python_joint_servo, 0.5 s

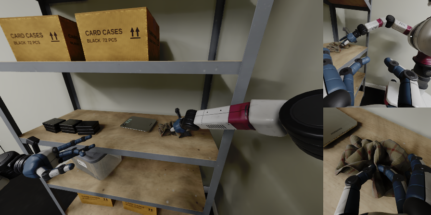R joints 119 -4 47 67 -96 -22 136, 759 113 985, 65 39 -66, 63 -76 18, 0, tips 0 -10 146, 23 78 145, 0 6 148, -23 78 145. L joints 154 132 47 109 153 84 -162, 350 384 1063, 30 -95 10, -95 -29 6, 34, tips 0 26 145, 23 -103 129, 0 -25 147, -23 -103 129. Torso joints 183. Camera 180 28 1362, 88 28 -38, 30 -95 0
right.servo_j([2.075, -0.077, 0.827, 1.162, -1.668, -0.392, 2.366])
right.gripper.move(0.000)
right.move_thumb(0.000, -0.010, 0.146)
right.move_index(0.023, 0.078, 0.145)
right.move_middle(0.000, 0.006, 0.148)
right.move_ring(-0.023, 0.078, 0.145)
left.servo_j([2.687, 2.307, 0.823, 1.911, 2.677, 1.470, -2.834])
left.gripper.move(0.034)
left.move_thumb(0.000, 0.026, 0.145)
left.move_index(0.023, -0.103, 0.129)
left.move_middle(0.000, -0.025, 0.147)
left.move_ring(-0.023, -0.103, 0.129)
torso.move(0.183)

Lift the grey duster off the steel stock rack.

right.servo_j([2.227, 0.000, 0.864, 1.365, -1.860, -0.360, 2.550])
right.move_thumb(0.000, 0.021, 0.126)
right.move_middle(0.000, -0.040, 0.112)
left.servo_j([2.687, 2.307, 0.820, 1.909, 2.676, 1.471, -2.836])
left.move_thumb(0.000, 0.027, 0.145)
left.move_middle(0.000, -0.025, 0.146)
